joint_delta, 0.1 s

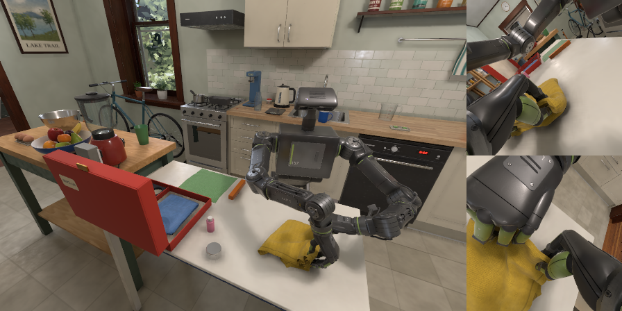R joints 81 4 -64 54 73 -93 -25, 565 -13 840, -13 -38 -92, 30 87 -40, 2, tips 16 34 125, 22 52 126, 4 51 126, -13 47 122, -27 49 109. L joints 65 32 -60 83 122 -76 -67, 451 29 842, -13 -39 -91, 30 86 -41, 3, tips 15 -35 124, 22 -52 126, 6 -52 126, -13 -46 121, -28 -49 109. Torso joints 273. Base. Camera 1088 -211 1469, -88 -14 -45, -17 99 1

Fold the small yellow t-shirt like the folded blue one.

R499490509487502515495498t505547472i495472485m501486491r500501500l500501500 L510508497498493484505497t506458476i496528484m498514492r502505497l500499500 B500500500
